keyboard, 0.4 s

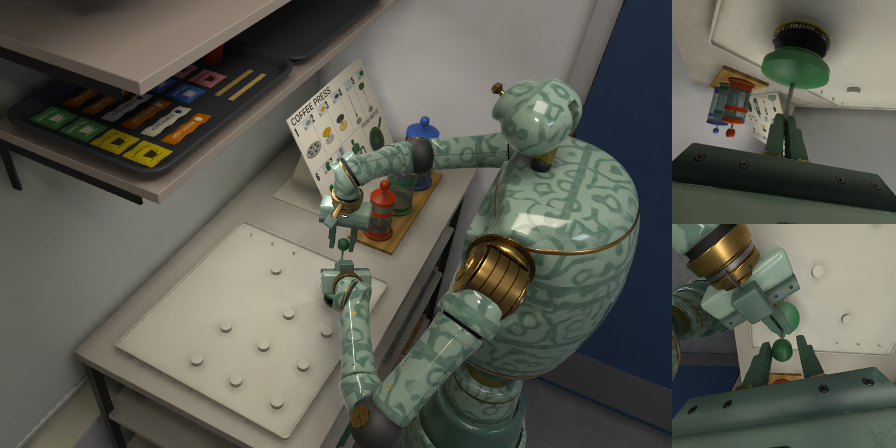R 76 966 1020, -1 100 0, -98 -1 19, 35. L 79 1049 1024, -8 47 88, -100 0 -9, 4. Base. Camera 1165, 4 66 75, 100 -6 0

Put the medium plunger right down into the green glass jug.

R> q12 L> x3
